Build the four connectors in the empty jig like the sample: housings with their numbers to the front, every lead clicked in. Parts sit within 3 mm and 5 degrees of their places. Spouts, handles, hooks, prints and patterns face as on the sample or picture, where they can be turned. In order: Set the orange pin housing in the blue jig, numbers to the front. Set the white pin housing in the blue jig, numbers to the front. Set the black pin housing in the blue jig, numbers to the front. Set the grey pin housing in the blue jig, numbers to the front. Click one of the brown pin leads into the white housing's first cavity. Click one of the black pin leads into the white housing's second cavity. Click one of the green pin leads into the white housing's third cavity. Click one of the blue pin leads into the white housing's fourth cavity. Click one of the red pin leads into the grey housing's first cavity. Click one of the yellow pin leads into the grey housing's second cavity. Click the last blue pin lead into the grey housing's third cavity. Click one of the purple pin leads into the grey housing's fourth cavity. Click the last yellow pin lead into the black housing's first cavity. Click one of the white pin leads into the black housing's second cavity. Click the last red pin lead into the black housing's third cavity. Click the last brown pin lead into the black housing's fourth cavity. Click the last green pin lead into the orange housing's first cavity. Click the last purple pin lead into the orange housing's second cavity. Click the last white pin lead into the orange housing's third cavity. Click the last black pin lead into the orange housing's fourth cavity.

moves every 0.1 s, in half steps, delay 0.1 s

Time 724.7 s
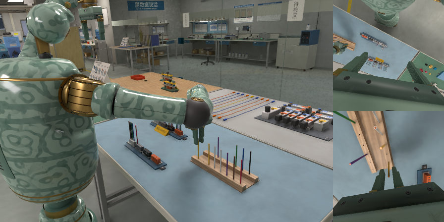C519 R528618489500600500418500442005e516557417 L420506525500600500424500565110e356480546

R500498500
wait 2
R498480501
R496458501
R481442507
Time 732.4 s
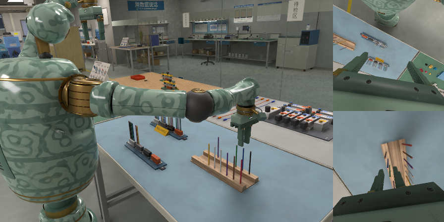C519 R569609462499600500418500443026e517548411 L420506525500600500424500565110e356480546

R498508501
hold
hold
R498498501
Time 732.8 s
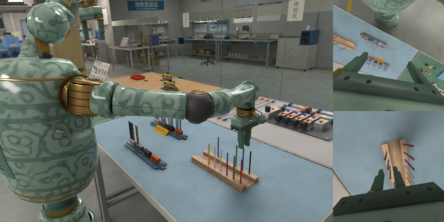C519 R569610462500600500418500443026e517549411 L420506525500600500424500565110e356480546

hold
hold
hold
R502516499
R504532501
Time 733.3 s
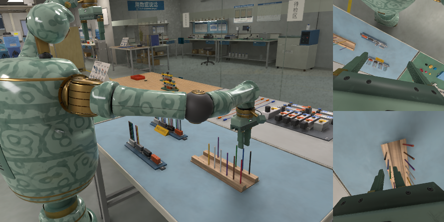C519 R569610462500600500418500443026e517549411 L420506525500600500424500565110e356480546

R501534502
R500528500
R499516498
R499504498
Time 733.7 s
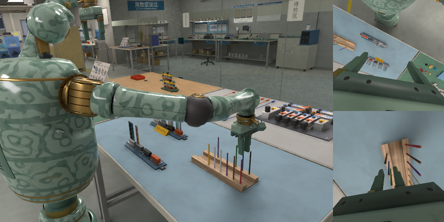C519 R569618463500600500418500443026e517553413 L420506525500600500424500565110e356480546

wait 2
R500500500500498500474
hold
R498498501
hold
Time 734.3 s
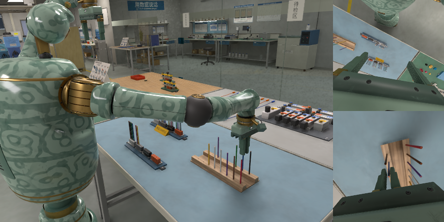C519 R569618463500600500419500442004e517553413 L420506525500600500424500565110e356480546

hold
hold
R500480500
R500458500
R500432500
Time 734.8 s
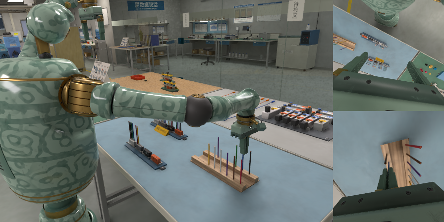C519 R569617463500600500419500442004e517552413 L420506525500600500424500565110e356480546

R498414499
R498402499
R493398504498502501500
R477404513
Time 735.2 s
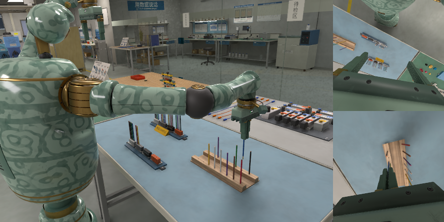C519 R569598463500600501419501442004e518544410 L420506525500600500424500565110e356480546

R454418523
R430448534
R415480544
R405502549502500501500
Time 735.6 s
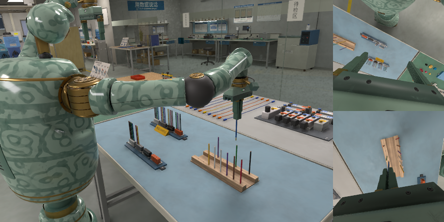C519 R562582466501600500418500442004e517537409 L420506525500600500424500565110e356480546

R405516549
R404518549
R404520549
R404520549
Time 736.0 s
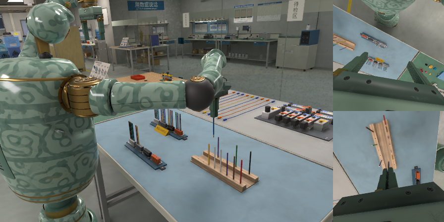C519 R539583478501600500418501443004e518540409 L420506525500600500424500565110e356480546

R404518549
R404518549
R404520549
R404518549
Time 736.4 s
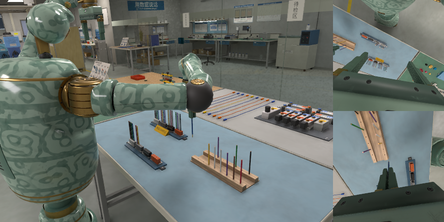C519 R518587489501600499418500443004e518543417 L420506525500600500424500565110e356480546

R405518549
R407518548502500501500
R405518547
R405516547
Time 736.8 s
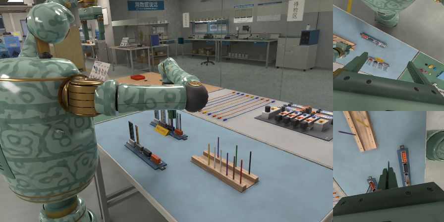C519 R497591500501600500418500443004e516548431 L420506525500600500424500565110e356480546

R407516546
R407516548
R407518548
R411524545
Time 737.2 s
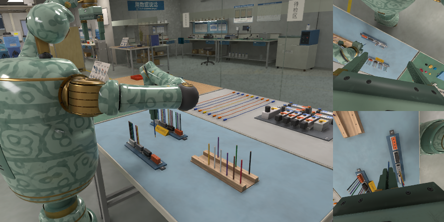C519 R476595511501600499418500443004e510552448 L420506525500600500424500565110e356480546

R418532541502498501500
R447542527
R474548511
R490536503
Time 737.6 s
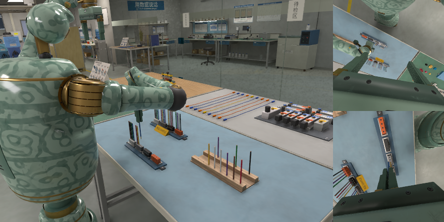C519 R459603519501600500419500442004e502558461 L420506525500600500424500565110e356480546

R498518501
R500506500
hold
hold
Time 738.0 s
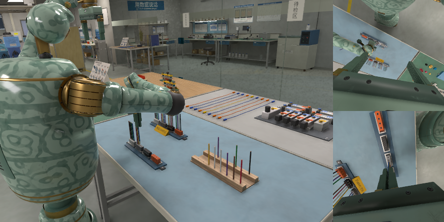C519 R458608520500600500419500442004e500562461 L420506525500600500424500565110e356480546

hold
hold
R499506498
R499512496
R499512498
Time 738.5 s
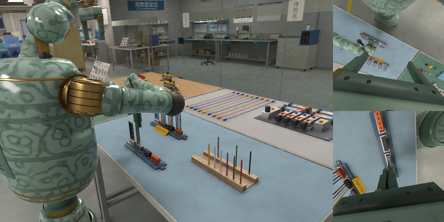C519 R458609520500600500419500442004e500562461 L420506525500600500424500565110e356480546

R500510500
R500512500
R499516498
R499518498
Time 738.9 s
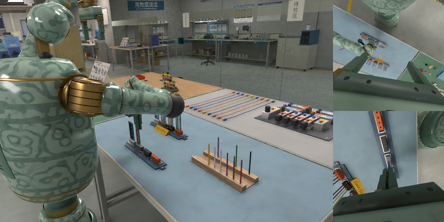C519 R458612520500600500419500442004e500564460 L420506525500600500424500565110e356480546

R499518498
R499514498
R499512498
hold
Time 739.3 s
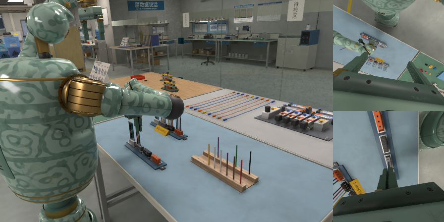C519 R458614519500600501419501442004e500565460 L420506525500600500424500565110e356480546

hold
R499506498
R499500498498500501522
hold
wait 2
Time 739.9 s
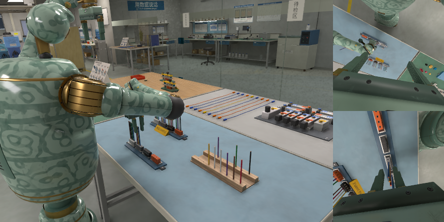C519 R458614519500600500418500442026e500565460 L420506525500600500424500565110e356480546

hold
hold
R500480500
R502460499
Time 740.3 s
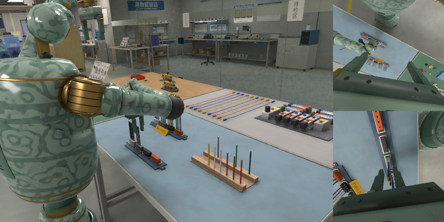C519 R458614519500600500419500442026e500565460 L420506525500600500424500565110e356480546

R517442495
R538436488
R566456478
R585484470
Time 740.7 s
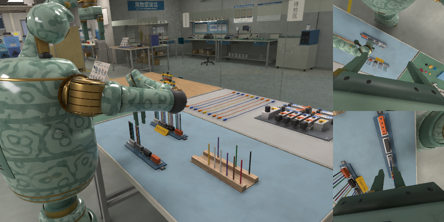C519 R463603518500600500419500442026e503558458 L420506525500600500424500565110e356480546

R595496468
R597500467
R595500468
R595500468
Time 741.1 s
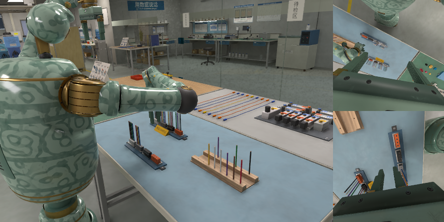C519 R483601512500600500419500442026e511555445 L420506525500600500424500565110e356480546

R595500468
R597500467
R595500468
R593502468
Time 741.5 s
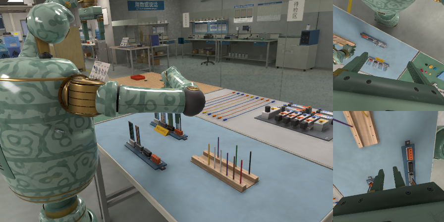C519 R504601504499600501419500442026e515552432 L420506525500600500424500565110e356480546

R595500470499500498500
R595500468
R597500467
R595502468498502499500
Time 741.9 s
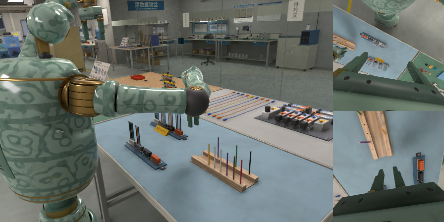C519 R526601497499600501419500442026e517550425 L420506525500600500424500565110e356480546

R590508471
R582516473499500498500
R553532481
R525542491
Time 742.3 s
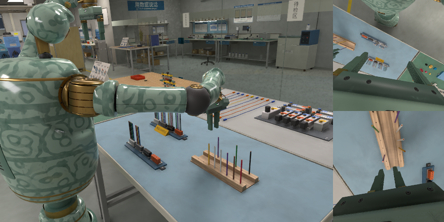C519 R544602491499600500418499443026e517549424 L420506525500600500424500565110e356480546

R508532498
R500516500
hold
R498500501
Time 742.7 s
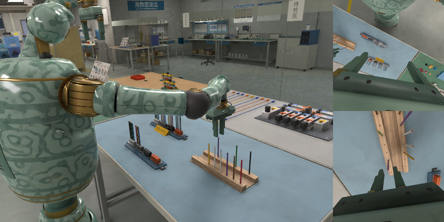C519 R549610489500600500418500442026e517552424 L420506525500600500424500565110e356480546

hold
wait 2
R500516500
R502532499
R502536499
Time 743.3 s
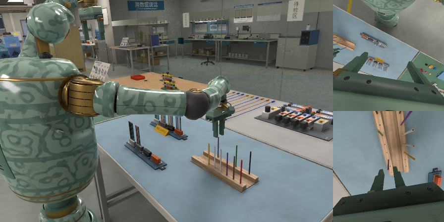C519 R549612490500600500418500442026e516552425 L420506525500600500424500565110e356480546

R502528499
R500516500
hold
hold
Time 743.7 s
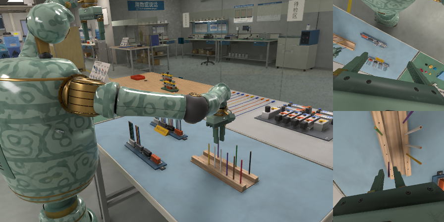C519 R550618490500600500418500442026e516555426 L420506525500600500424500565110e356480546

R498498501500500500474
hold
hold
R499500498
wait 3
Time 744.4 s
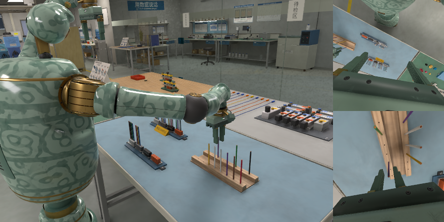C519 R550618490500600500418500442026e516556426 L420506525500600500424500565110e356480546

hold
hold
hold
R500478500
R496456501
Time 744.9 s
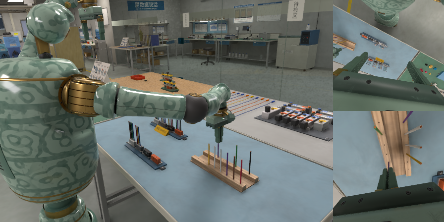C519 R550618490500600500418500442004e516556426 L420506525500600500424500565110e356480546

R477440506
R454436513
R425454521500500500500
R404478528
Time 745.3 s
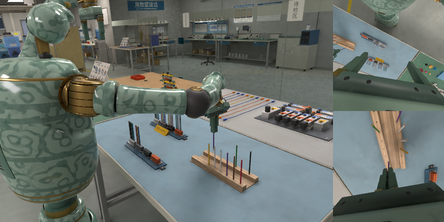C519 R543605492501600500418501443004e517550424 L420506525500600500424500565110e356480546

R394490531
R393492533501500502500
R391494534
R392494531
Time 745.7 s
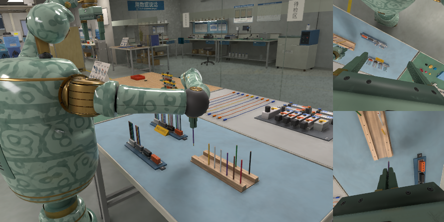C519 R523603498501600500418501442004e517551425 L420506525500600500424500565110e356480546

R394492531
R393492533501500502500
R393492533
R396492530
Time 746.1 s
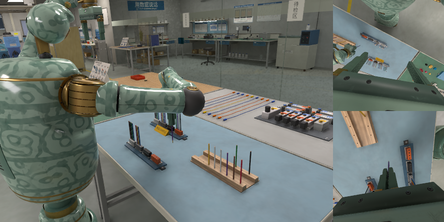C519 R496601506501600500418500442004e515553434 L420506525500600500424500565110e356480546

R394492531
R394494531
R396498530
R404506528
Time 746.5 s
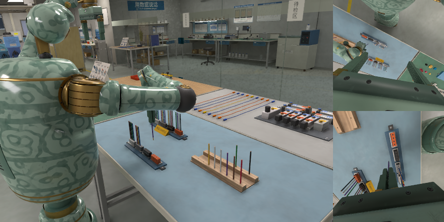C519 R473600513501600499418500442004e509554449 L420506525500600500424500565110e356480546

R433526520502500501500
R465542509
R486536502
R496520499
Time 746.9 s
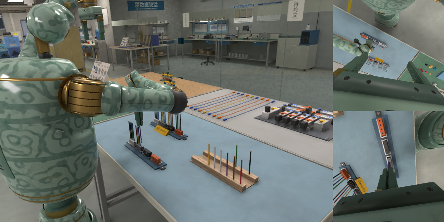C519 R460606517500600500418500442004e503559458 L420506525500600500424500565110e356480546

R500508500
hold
hold
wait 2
R500504500
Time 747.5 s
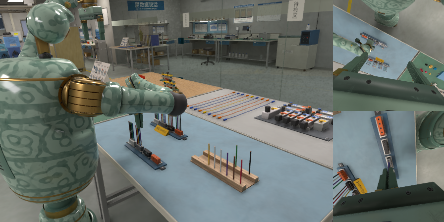C519 R460608517500600500418500442004e502561458 L420506525500600500424500565110e356480546

R500510500
R500512500
R500512500
R498514499
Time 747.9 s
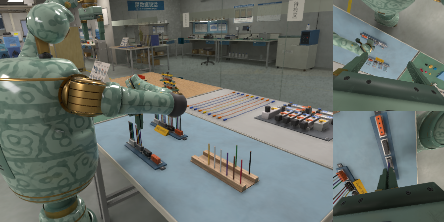C519 R460610517500600500418500443004e502562458 L420506525500600500424500565110e356480546

R498516499
R499518498
R500518500
R500516500
